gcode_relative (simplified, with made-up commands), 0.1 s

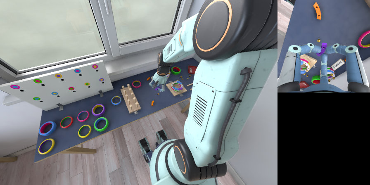R 373 -108 82, -1 1 -100, 100 10 -1, 13, tips 0 -16 132, 12 7 132, -11 7 131. Base. Camera 43 183 640, 51 -22 -83, -39 -92 0

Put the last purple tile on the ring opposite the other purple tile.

G91 G1 X3.1 Y-21.5 Z0.8 A0.0 B0.0 C0.0 S0.0
M100 (index) -1.1 -0.2 -1.0
M100 (middle) -1.1 -1.3 -0.8
